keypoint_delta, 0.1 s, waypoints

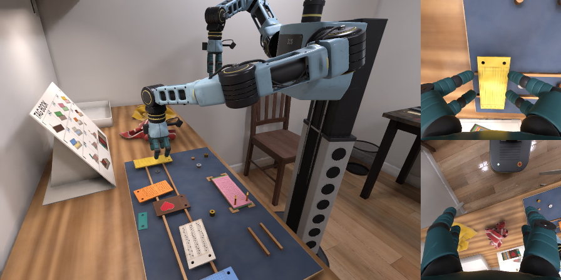R 19 146 1017, 0 100 0, 8 0 -100, 112, tips 19 -66 131, 19 66 131, -19 66 131, -19 -66 131. L -179 399 710, -2 100 2, 42 3 -91, 49, tips 19 32 116, 19 -33 116, -19 -33 116, -19 32 116. Base. Camera 440, 1 43 90, 100 -2 0

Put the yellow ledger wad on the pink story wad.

R500500499 L500502500495499504499499496t500500500i500501500m500501500r500499500 B500500500
